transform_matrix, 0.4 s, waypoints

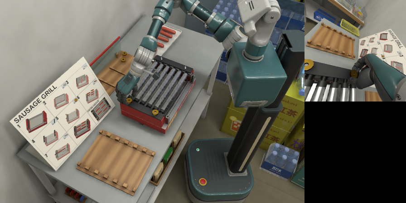R 541 -20 131, 0 -1 -100, 77 64 0, 22, tips 15 28 125, 21 65 126, 4 65 126, -13 61 122, -28 63 109. Base. Camera 479 815 1196, -3 -61 -79, -100 4 1
matrix: -0.640 0.768 0.000 0.541 0.768 0.640 -0.006 -0.020 -0.005 -0.003 -1.000 0.131; gripper: 0.022; thumb: 0.015 0.028 0.125; index: 0.021 0.065 0.126; middle: 0.004 0.065 0.126; ring: -0.013 0.061 0.122; little: -0.028 0.063 0.109
base: 0.000 0.000 0.000

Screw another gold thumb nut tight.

matrix: 0.059 0.998 0.000 0.542 0.998 -0.059 0.001 -0.021 0.001 0.000 -1.000 0.131; gripper: 0.005; thumb: 0.017 0.048 0.118; index: 0.020 0.051 0.122; middle: 0.004 0.057 0.123; ring: -0.013 0.057 0.122; little: -0.027 0.059 0.109
